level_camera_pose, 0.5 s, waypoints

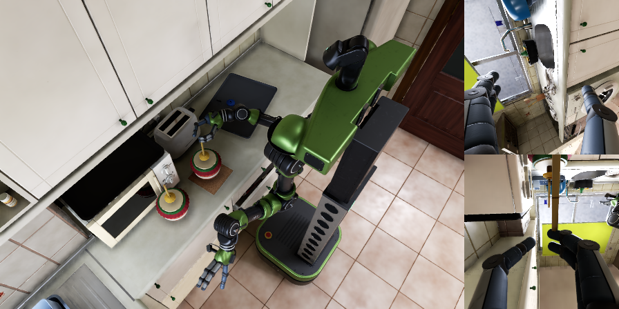R -206 1185 852, -61 1 -79, 79 7 -61, 18, tips 0 -18 145, 12 17 147, -12 17 146. L -130 1280 237, -40 33 -85, 43 89 15, 126, tips 0 75 145, 12 -74 147, -12 -74 147. Base. Camera 2382, -4 84 53, 100 5 0
R448796463439501421579507439018t500500500i500500500m500500500 L468820309460533415543589515126t500500500i500500500m500500500 B500500500

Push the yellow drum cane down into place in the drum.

R448799463439502421579507439018i500501500m500499500 L467820309460533415543589514126 B500500501
